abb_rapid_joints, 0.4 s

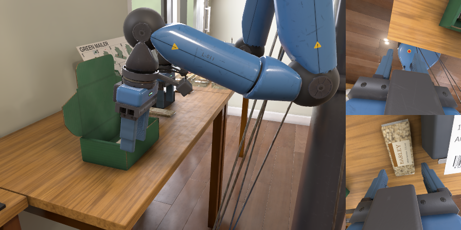R joints 12 1 94 0 -96 -6, 437 -292 56, 0 0 -100, -11 -99 0, 78. L joints 17 -22 135 2 -105 -16, 308 275 167, 15 0 -99, 0 -100 0, 45. Torso joints 783. Base. Camera 60 785 439, 28 -89 -36, -95 -30 0
T_ROB_R: MoveAbsJ [12.2,1.3,94.4,0.2,-95.7,-5.7], vmax, fine, tool0;
T_ROB_R: g_MoveTo 77.9;
T_ROB_L: MoveAbsJ [16.7,-22.0,135.4,2.3,-105.2,-15.7], vmax, fine, tool0;
T_ROB_L: g_MoveTo 45.5;
Set_torso [782.5];
Set_base [0.0,0.0,0.0];

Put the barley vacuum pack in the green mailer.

T_ROB_R: MoveAbsJ [12.3,1.7,87.4,0.2,-89.1,-5.8], vmax, fine, tool0;
T_ROB_L: MoveAbsJ [16.8,-22.1,135.4,2.4,-105.2,-15.8], vmax, fine, tool0;
